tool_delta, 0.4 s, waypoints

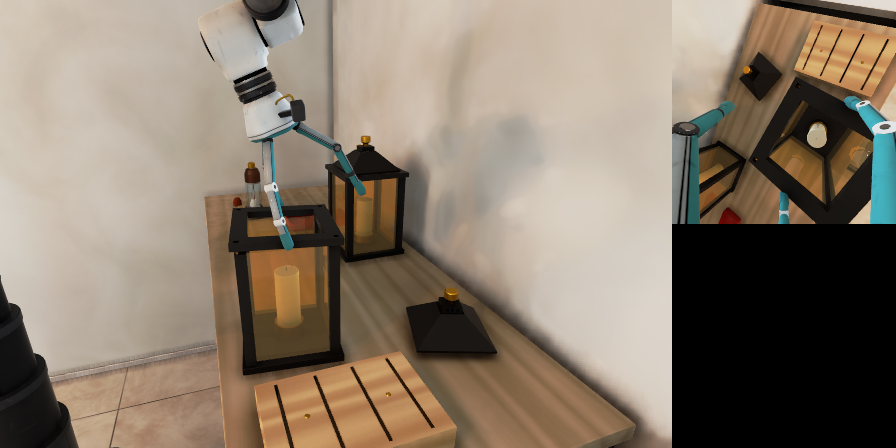R -42 219 641, 36 93 7, -91 37 -18, 175, tips 0 -90 199, 90 52 195, -90 52 195. Camera 1250, 0 35 94, 100 1 0

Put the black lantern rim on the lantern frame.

R500504506499500500497t500500500i440488509m560488510
